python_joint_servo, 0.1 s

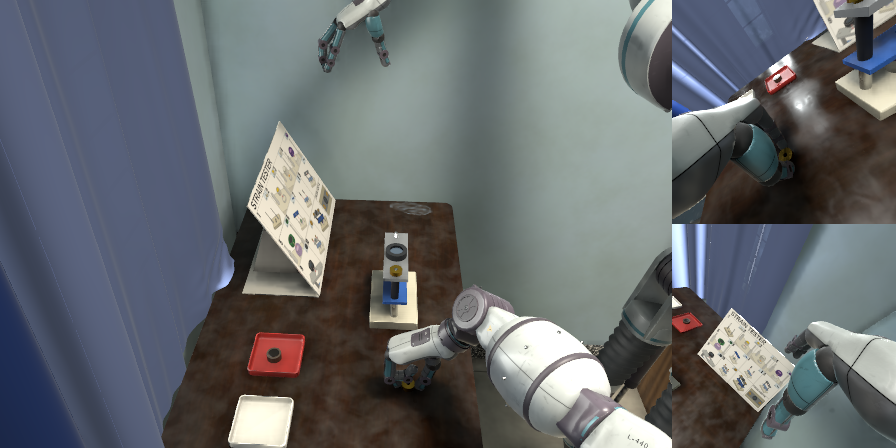R joints -4 146 -36 109 33 17 101, 529 -626 469, 0 0 -100, 100 0 0, 119, tips 21 -14 152, 30 130 154, 6 130 155. L joints 56 33 -89 109 11 -67 75, 537 -24 22, 1 -1 -100, -97 25 -2, 12, tips 21 -35 153, 23 -80 155, 9 -55 93. Torso joints 561. Base. Camera 786 710 976, -12 -80 -59, -99 16 -2
right.servo_j([-0.071, 2.547, -0.628, 1.894, 0.576, 0.292, 1.758])
right.gripper.move(0.119)
right.move_thumb(0.021, -0.014, 0.152)
right.move_index(0.030, 0.130, 0.154)
right.move_middle(0.006, 0.130, 0.155)
left.servo_j([0.973, 0.583, -1.562, 1.900, 0.196, -1.166, 1.315])
left.gripper.move(0.012)
left.move_thumb(0.021, -0.035, 0.153)
left.move_index(0.023, -0.080, 0.155)
left.move_middle(0.009, -0.055, 0.093)
torso.move(0.561)
base.move(0.000, 0.000, 0.000)

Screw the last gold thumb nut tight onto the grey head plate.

left.servo_j([0.972, 0.583, -1.562, 1.898, 0.195, -1.165, 1.315])
left.gripper.move(0.000)
left.move_thumb(0.023, -0.047, 0.150)
left.move_index(0.025, -0.069, 0.152)
left.move_middle(0.009, -0.054, 0.089)
